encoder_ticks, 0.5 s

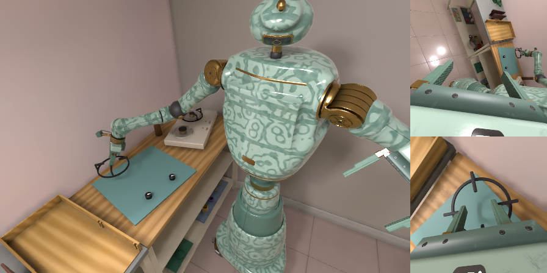R joints 16 42 8 69 56 -74 -152, 476 -614 134, 43 -21 -88, -43 -90 0, 55. L joints -31 51 76 139 -103 111 -22, 260 368 463, 53 -52 -67, -31 -85 41, 110. Torso joints 439. Base. Camera 686 335 842, -56 -59 -58, -70 71 -6
2235,2530,2135,2829,2681,1202,313,55,1693,2630,2912,3629,877,3315,1795,110,439,0,0,2048

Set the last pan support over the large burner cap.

2219,2542,2146,2859,2696,1181,329,58,1692,2630,2912,3628,877,3316,1794,110,439,0,0,2048
